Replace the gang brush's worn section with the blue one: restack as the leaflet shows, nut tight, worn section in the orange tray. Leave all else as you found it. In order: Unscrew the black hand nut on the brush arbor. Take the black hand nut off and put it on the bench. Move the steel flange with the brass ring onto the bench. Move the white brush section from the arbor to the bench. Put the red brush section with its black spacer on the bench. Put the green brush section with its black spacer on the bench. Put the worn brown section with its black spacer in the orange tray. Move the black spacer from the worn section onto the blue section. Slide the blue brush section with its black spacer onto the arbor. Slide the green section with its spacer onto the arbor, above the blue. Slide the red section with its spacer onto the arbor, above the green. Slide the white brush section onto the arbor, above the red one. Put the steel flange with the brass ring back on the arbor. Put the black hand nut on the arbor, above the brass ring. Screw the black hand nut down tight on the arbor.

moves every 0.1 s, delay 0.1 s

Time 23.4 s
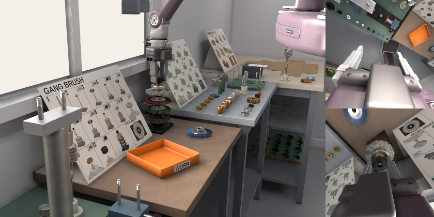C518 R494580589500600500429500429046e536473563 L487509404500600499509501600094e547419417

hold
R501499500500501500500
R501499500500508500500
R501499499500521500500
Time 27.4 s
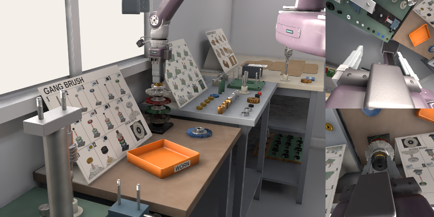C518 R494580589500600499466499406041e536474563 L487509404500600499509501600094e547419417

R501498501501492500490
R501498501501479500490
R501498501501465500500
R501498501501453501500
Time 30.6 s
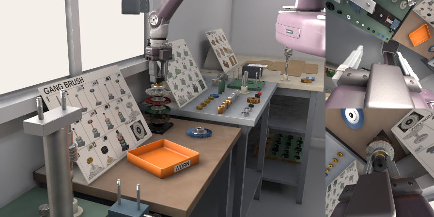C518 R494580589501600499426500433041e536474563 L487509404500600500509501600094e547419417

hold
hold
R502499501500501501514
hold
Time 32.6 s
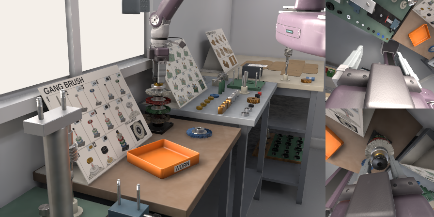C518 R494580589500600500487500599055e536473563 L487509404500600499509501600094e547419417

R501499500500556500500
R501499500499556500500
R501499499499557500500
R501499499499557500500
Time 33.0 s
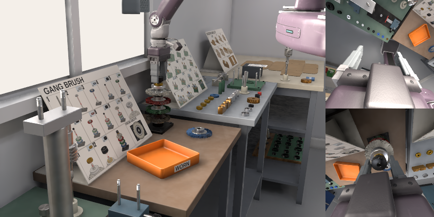C518 R494580589500600500564500577055e536473563 L487509404500600499509501600094e547419417

R501498500500556500500
R501499500500555500500
R501499499500555500500
R501499499500556501500
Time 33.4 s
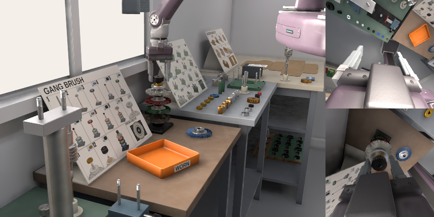C518 R494580589500600500600500506055e536473563 L487509404500600499509501600094e547419417

R501498499500557501500
R501499499499556500500
R501499500499556500500
R501499500500556500500
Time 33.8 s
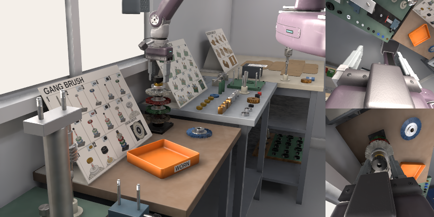C518 R494580589500600500572500431055e536473563 L487509404500600499509501600094e547419417

R501499500500556500500
R501499499500556500500
R501499499500554500500
R501499499500546500500
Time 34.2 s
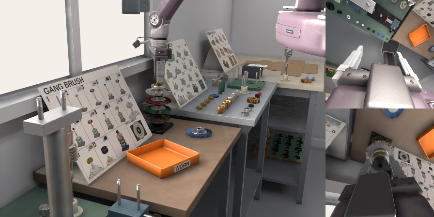C518 R494580589500600500499500400055e536473563 L487509404500600499509501600094e547419417

R501499500500536501500
R501499500500521501500
R501498499500507500500
hold
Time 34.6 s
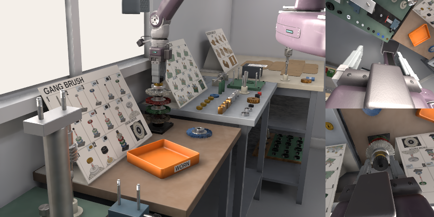C518 R494580589500600500465500406055e536473563 L487509404500600499509501600094e547419417

R501499500500499500460
R501499500500499500460
R501499500500500500460
R501499501500500500490
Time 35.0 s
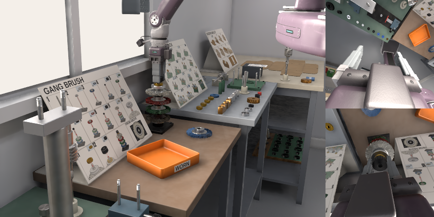C518 R494580589500600499466499406040e536473563 L487509404500600500509501600094e547419417

R501499501501498500490
R501499501501486500490
R501499501500472500500
R501498501501458500500
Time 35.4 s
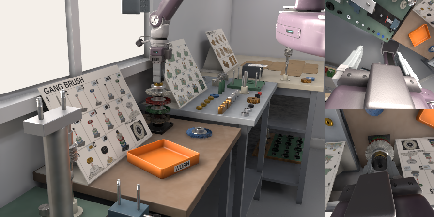C518 R494580589500600499485499401040e536473563 L487509404500600499509501600094e547419417

R501498501501449500500
R501498500501444500500
R501498500501444501500
R501498500501444501500
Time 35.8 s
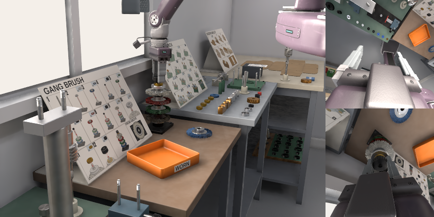C518 R494580589500600499559499419040e536473563 L487509405500600499509501600094e547419417

R501498499501444501500
R502498499501444501500
R502497499501444501500
R502497499501444501500
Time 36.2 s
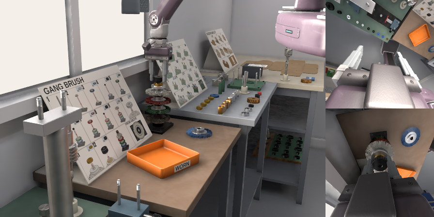C518 R494580590501600500599499487040e536473563 L487509405500600499509501600094e547419417

R502497498501444501500
R503497498500443501500
R503497498500444500500
R504497498500444500500
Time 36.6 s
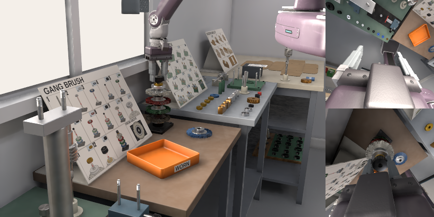C518 R493580590500600500577500564040e536473563 L487509405500600499509501600094e547419417

R504497499500444500500
R504497499500444500500
R504496499500443500500
R504496500501443500500
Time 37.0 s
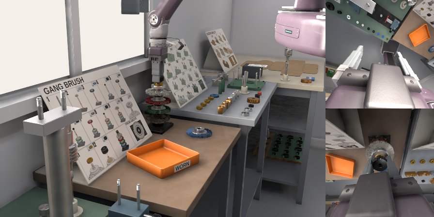C518 R493579589500600500506500600040e536473563 L487509404500600499509501600094e547419417

R505496500501444500500
R505496500501444500500
R504496501501444500500
R504496501501443500500
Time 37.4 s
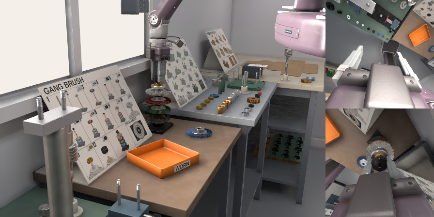C518 R493579589500600499431501572040e536473563 L487509404500600499509501600094e547418417

R504496501501444500500
R504495502501445501500
R504495502501444501500
R503495502501444501500
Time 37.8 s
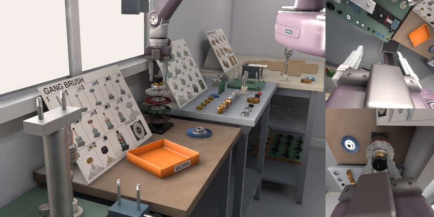C518 R494579589501600499400501499040e536473563 L487509404500600499509501600094e547419417

R503495502501445501500
R502495502501454501500
R502495502501463501500
R502495502501479501500
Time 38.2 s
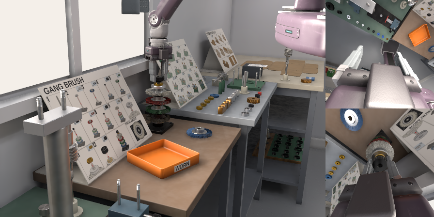C518 R494579589501600499423500436040e536473563 L487509404500600499509501600094e547419417

hold
R502495502501499501500
hold
R502495502501500501515
hold
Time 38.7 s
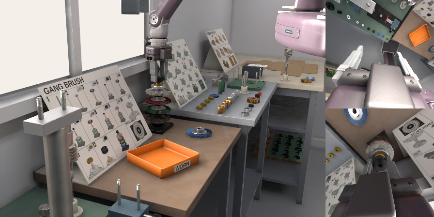C518 R494579589501600499428500430040e536473563 L487509404500600499509501600094e547419417

hold
hold
R499500499500503500500
R499500499500514500500
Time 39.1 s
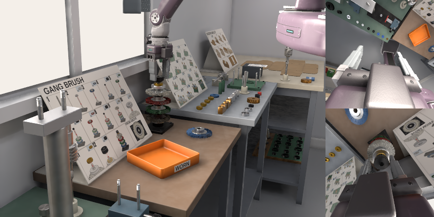C518 R494578590500600500428500431055e536472563 L487509405499600499509501600094e547419417

R501499499500527501500
R502498499500541501500
R502499500499550500500
R501499500499555500500
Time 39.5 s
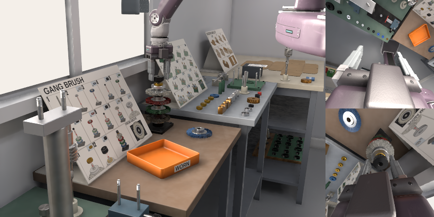C518 R494578589500600500405500470055e536472563 L487509404500600499509501600094e547419417

R500499500500556500500
R500499499500555500500
R501500499499555500500
R502499499499555500500
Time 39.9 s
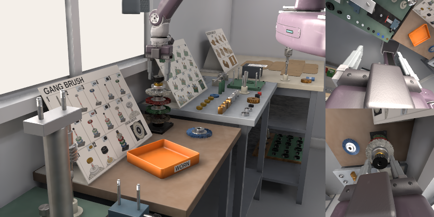C518 R494579589500600500412500548055e536472563 L487509404500600499509501600094e547419417

R502499499500556500500
R501499500500555500500
R501500500499555500500
R501499499499555500500
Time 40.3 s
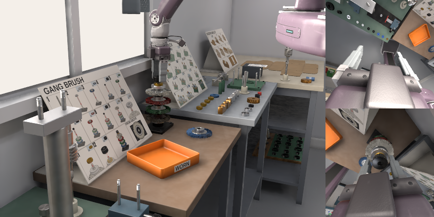C518 R494579590500600500475500597055e536473563 L487509404500600499509501600094e547419417

R501499499499555500500
R501499499500555500500
R501500500500556500500
R501499499500556500500
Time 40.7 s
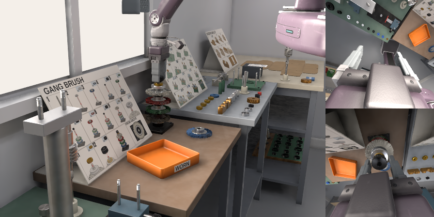C518 R494579589500600500553500585055e536473563 L487509404500600499509501600094e547419417

R501499499499555500500
R501499499499555500500
R501499500500556500500
R501499500500556500500e498498502 Le499501499
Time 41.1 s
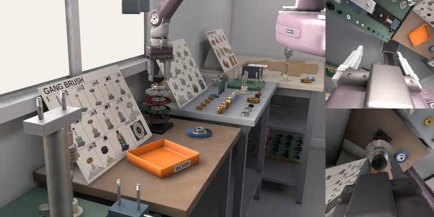C518 R494579589500600500598500520055e536473563 L487509404500600499509501600094e547419417

R501499499500555501500
R501500499500555501500
R501499500500553500500
R501499500499547500500
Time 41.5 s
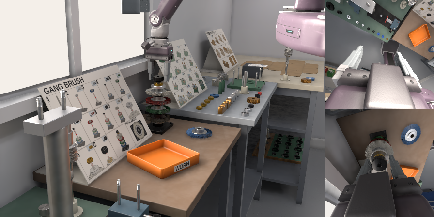C518 R494579589500600500582500443055e536472563 L487509404500600499509501600094e547419417

R501499500500536500500
R501499499500520500500
hold
hold
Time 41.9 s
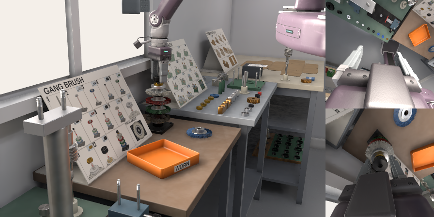C518 R494579589500600500550500414055e536472563 L487509404500600499509501600094e547419417

R501499500500500501460
R501499500500500501460
R501499500500500500460
hold
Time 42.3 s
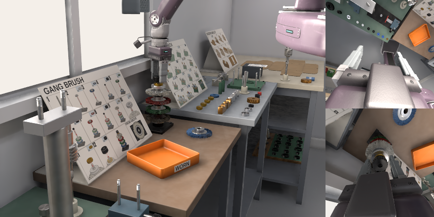C518 R494579589499600500550500413055e536472563 L487509404500600499509501600094e547419417

R501499499
hold
R501499499500500500490
R501499499500500500490
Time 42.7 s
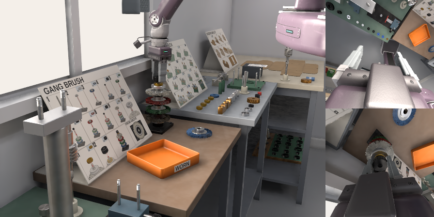C518 R494579589500600499550500413041e536472563 L487509404500600499509501600094e547419417

R501499499500497500490
R501498499501487500500
R501498499501475500500
R501498499501462500500
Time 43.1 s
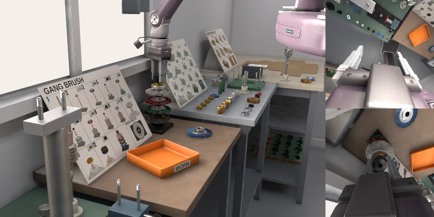C518 R494579590500600500565500424041e536472563 L487509405500600499509501600094e547419417

R501498499501453500500
R501498499501449500500
R502497499501448501500
R502497498501448501500
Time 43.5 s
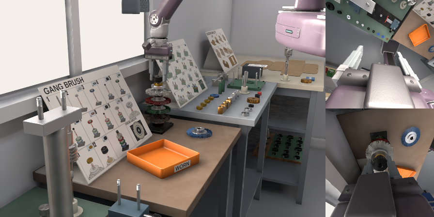C518 R494579590500600499599500485041e536472563 L487509405500600499509501600094e547419417

R502497498501448501500
R503497498501448501500
R503497498500449501500
R503497498500449500500
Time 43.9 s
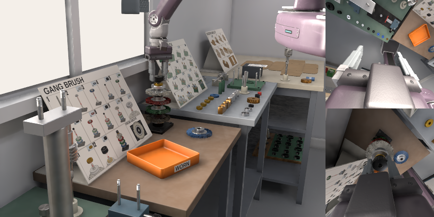C518 R493579590500600500582500557041e536472563 L487509405500600499509501600094e547419417

R504496498500448500500
R504496499500449500500
R504498499500449500500
R504499499501448499500
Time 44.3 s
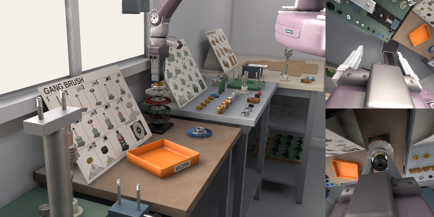C518 R493578589499600500521501598041e536472563 L487509404500600499509501600094e547419417

R504499499501448499500
R504499500501448499500
R504498500500450499500
R504498500501456499500
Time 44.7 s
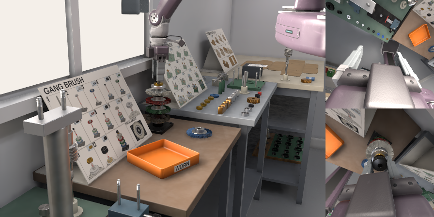C518 R493578589499600499449500586041e536472563 L487509404500600499509501600094e547419417

R504499501501466499500
R504499501501481500500
R504499501500493500500
hold
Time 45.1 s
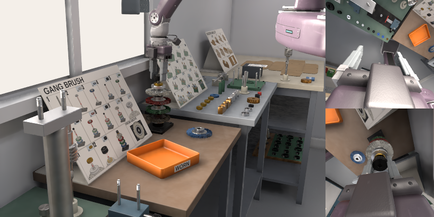C518 R493578589499600500424499565041e536471563 L487509404500600500509501600094e547419417

hold
R504493501
R505487501
R510484497500504499500
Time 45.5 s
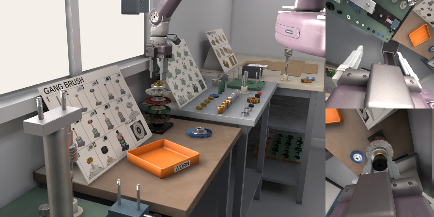C518 R494576589499600500424500565041e537469563 L487509404500600499509501600094e547419417

R514485492500508499500
R524494484500513499500
R532503478500517500500
R538513474500519500500
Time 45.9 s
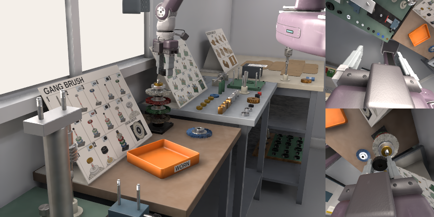C518 R503574584499600500436499577041e539461561 L487509405500600499509501600094e547419417

R540519474499521500500
R539525475499527499500
R537529477499533499500
R535532477500533500500
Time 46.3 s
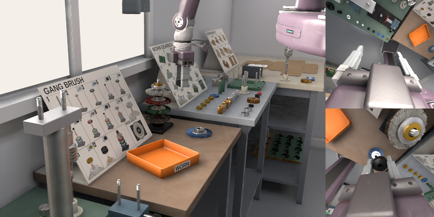C518 R519584573500600500470500596041e541462560 L487509404500600499509501600094e547419417

R534534477500530500500
R531532479500525500500
R530531481500523500500e507527496 Le499500500
R528529482500521500500e514527491 Le499500501
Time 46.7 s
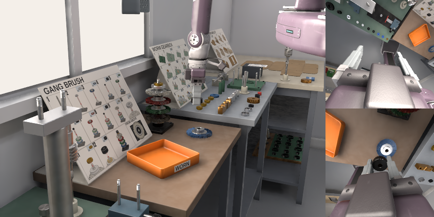C518 R532598565500600500510500600041e542472559 L487509404500600499509501600094e547419417

R527527483500520500500e514526490 Le500500500
R525525484500520501500e510524494 Le498501500
R526527483500523501500e505526497 Le498501500
R525529483499525501500e501529500 Le498501500
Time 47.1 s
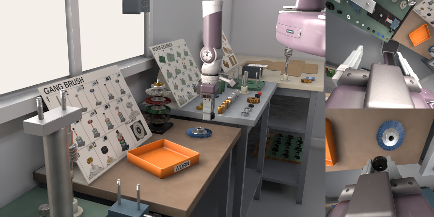C518 R543610558500600500540500592041e546483556 L487509404500600499509501600094e547419417

R522532486500519500500
R516532490500508500500
R509527495
R504520498
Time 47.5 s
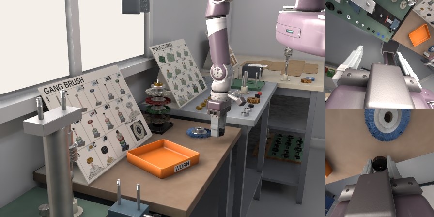C518 R550624554500600500555500584041e547497556 L487509404500600499509501600094e547419417

R501514499
R501510499
R501505500
hold
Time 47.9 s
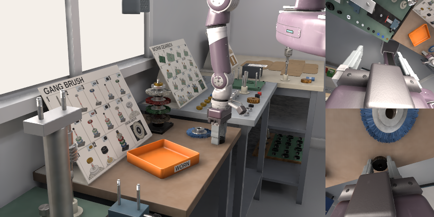C518 R550628554500600500555500584041e547501556 L487509404500600499509501600094e547419417

hold
hold
R501502500500500500523
hold
hold
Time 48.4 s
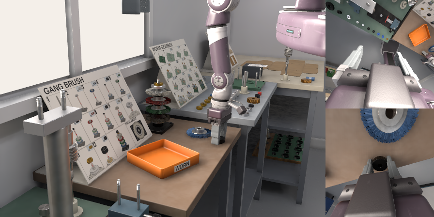C518 R550629554500600500555500584063e547501556 L487509404500600499509501600094e547419417

R501501500
R501499500
hold
hold
hold
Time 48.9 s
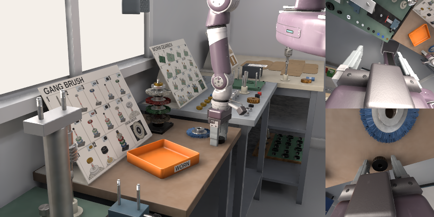C518 R550629554500600500555500584064e547502556 L487509404500600499509501600094e547419417

R501493500
R500485500500500500514
R494474504
R487466509
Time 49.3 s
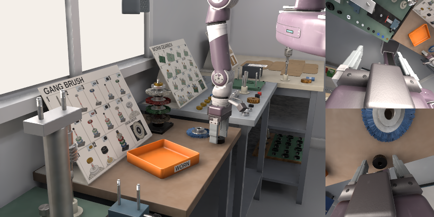C518 R549623554500600500555500584078e547496556 L487509404500600499509501600094e547419417

R476463516
R468466521
R463467525e485470509 Le499501500
R461467526e482471511 Le499501499
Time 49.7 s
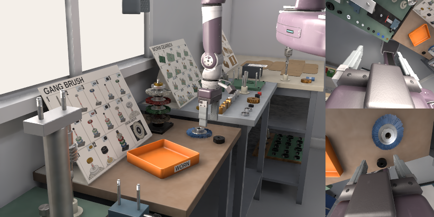C518 R537608562500600500555500584078e543481558 L487509404500600499509501600094e547419417

R462467524
R462467524
R462466525
R463467525500499500500
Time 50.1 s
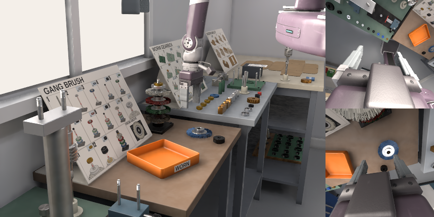C518 R521595572500600500555500584078e540471560 L487509404500600499509501600094e547419417

R462466525
R463467524
R463468524
R465470522
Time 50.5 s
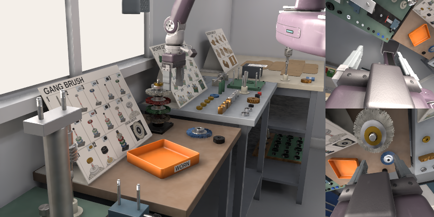C518 R504581583500600500554500584078e538467561 L487509404500600499509501600094e547419417

R471476519
R479487514
R488503509
R494518504
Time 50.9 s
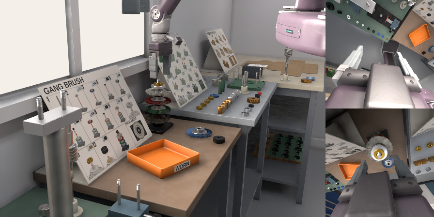C518 R494576589501600500554500584078e536470562 L487509404500600499509501600094e547419417

R499523501
R500520500
R501513499
R502508499
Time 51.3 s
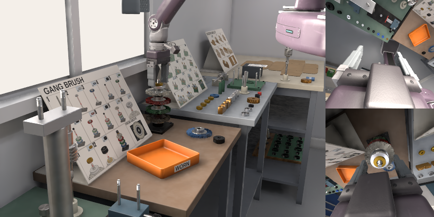C518 R494584589501600500554500584078e535478563 L487509405500600499509501600094e547419417

hold
hold
hold
R500499499500500500460
R500499499500500500460
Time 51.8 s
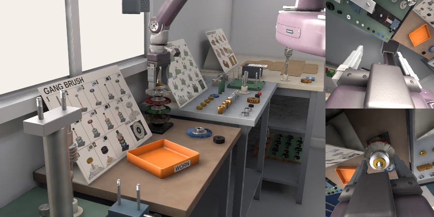C518 R494585589500600500554500584078e535479563 L487509404500600499509501600094e547419417

R501499500500500500460
R502499500500500500490
R502499500500500500490
R501499499500500500490
hold
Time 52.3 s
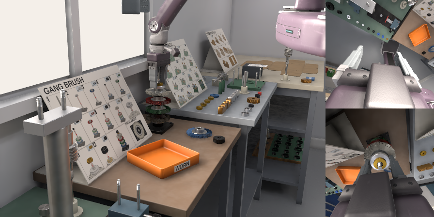C518 R494585589500600500554500584055e535479563 L487509404500600499509501600094e547419417

hold
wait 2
R502492500
R502484500
R502472500
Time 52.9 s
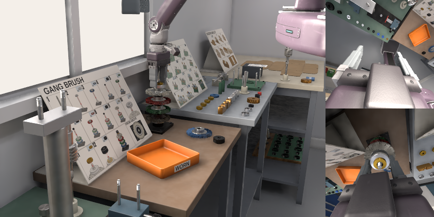C518 R494583589500600500554500584055e536476563 L487509405500600499509501600094e547419417

R505465500
R514470503500501500500
R525484505500502500500
R534498508500504500500
